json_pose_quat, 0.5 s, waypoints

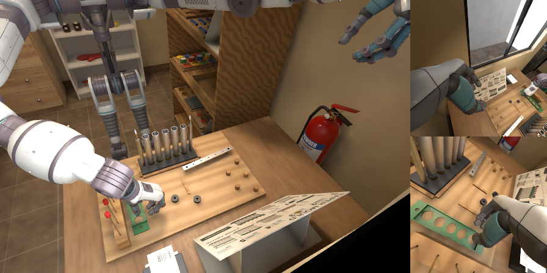R 731 -35 65, 1 -28 -96, -1 96 -28, 22, tips 21 37 153, 34 79 155, 9 79 155. L 809 542 596, -26 -47 -85, -96 21 18, 42, tips 22 -27 153, 30 -89 155, 6 -89 154. Base. Camera 1145 -17 807, -63 32 -71, 41 91 4
{"right": {"position": [0.731, -0.035, 0.065], "rotation": [0.003, -0.008, 0.990, -0.143], "gripper": 0.022, "thumb": [0.021, 0.037, 0.153], "index": [0.034, 0.079, 0.155], "middle": [0.009, 0.079, 0.155]}, "left": {"position": [0.809, 0.542, 0.596], "rotation": [0.259, 0.623, -0.732, 0.099], "gripper": 0.042, "thumb": [0.022, -0.027, 0.153], "index": [0.030, -0.089, 0.155], "middle": [0.006, -0.089, 0.154]}, "base": [0.000, 0.000, 0.000]}

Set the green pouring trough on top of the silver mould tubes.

{"right": {"position": [0.724, -0.035, 0.042], "rotation": [-0.001, -0.006, 0.990, -0.141], "gripper": 0.023, "thumb": [0.022, 0.037, 0.154], "index": [0.034, 0.080, 0.154], "middle": [0.009, 0.080, 0.155]}, "left": {"position": [0.808, 0.541, 0.596], "rotation": [0.258, 0.622, -0.732, 0.097], "thumb": [0.022, -0.026, 0.153], "index": [0.030, -0.090, 0.155], "middle": [0.006, -0.091, 0.154]}}
